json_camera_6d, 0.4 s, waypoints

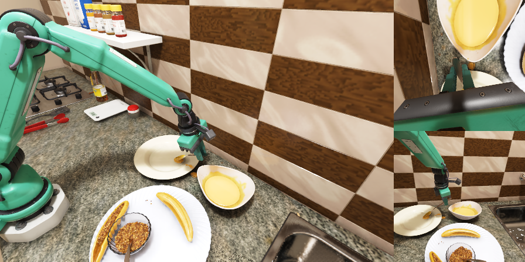R 16 84 683, 28 73 62, -49 66 -56, 14. Camera 558, 0 -82 -57
{"arm": {"position": [0.016, 0.084, 0.683], "rotation": [0.825, 0.150, -0.545, -0.493, 0.662, -0.565], "gripper": 0.014}}

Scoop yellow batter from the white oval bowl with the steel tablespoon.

{"arm": {"position": [0.024, 0.073, 0.663], "rotation": [0.814, 0.170, -0.556, -0.519, 0.643, -0.563], "gripper": 0.000}}
